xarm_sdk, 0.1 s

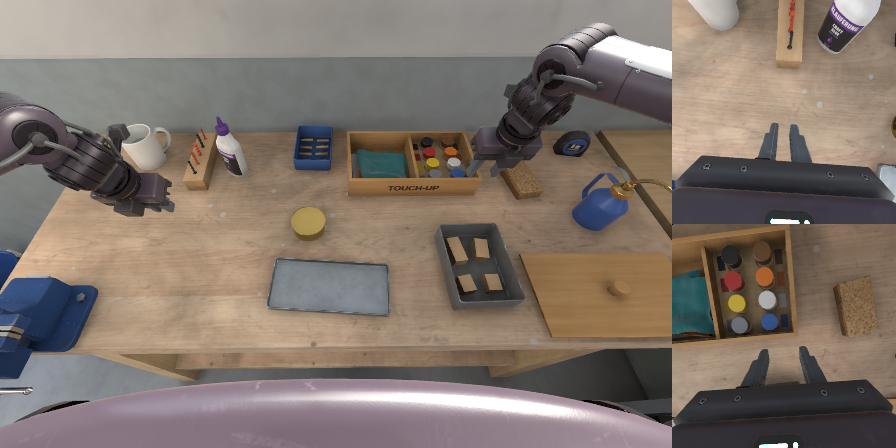R 602 -328 114, 20 0 -98, 0 -100 0, 43. L 509 362 105, 33 -1 -94, -1 -100 0, 16. Base. Head 0 56. Camera 128 2 610, 55 0 -83, 0 -100 0
right.set_servo_cartesian([602.0, -327.9, 113.7, -179.9, -11.7, 0.0])
right.set_gripper_position(329)
left.set_servo_cartesian([508.7, 361.6, 105.0, 179.7, -19.5, -0.3])
left.set_gripper_position(121)
base.move(0.0, 0.0, 0.0)
head.move(0.0, 56.0)

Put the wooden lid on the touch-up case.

right.set_servo_cartesian([562.6, -349.8, 115.2, -179.9, -13.4, 0.0])
left.set_servo_cartesian([508.6, 360.2, 105.6, 179.8, -19.5, -0.3])
